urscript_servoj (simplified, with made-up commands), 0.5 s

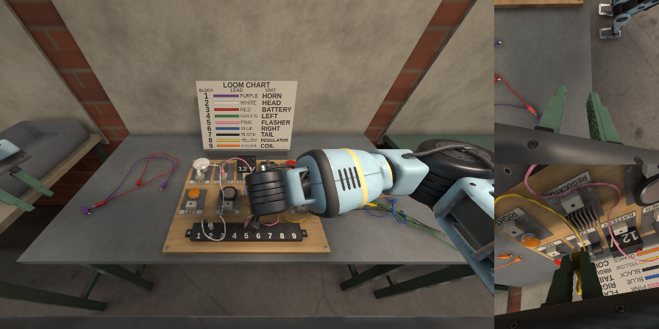R joints 108 21 -95 120 45 -102 111, 484 -67 147, 62 -16 -77, 24 97 0, 11. L joints 136 87 -101 102 111 -99 93, 389 468 233, -7 -29 -95, -96 26 -1, 28. Torso joints 430. Base. Head 0 45. Camera 183 0 543, 71 0 -70, 0 -100 0
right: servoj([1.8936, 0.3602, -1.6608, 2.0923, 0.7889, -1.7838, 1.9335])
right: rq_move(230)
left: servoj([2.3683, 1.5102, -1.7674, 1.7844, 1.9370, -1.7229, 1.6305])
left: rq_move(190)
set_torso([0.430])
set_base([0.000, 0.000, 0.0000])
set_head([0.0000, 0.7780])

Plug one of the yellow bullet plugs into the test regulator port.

right: servoj([1.7993, 0.3339, -1.7416, 2.0178, 0.6910, -1.7243, 1.9798])
right: rq_move(254)
left: servoj([2.3706, 1.5109, -1.7652, 1.7843, 1.9383, -1.7256, 1.6310])
set_base([0.000, 0.000, 0.0001])
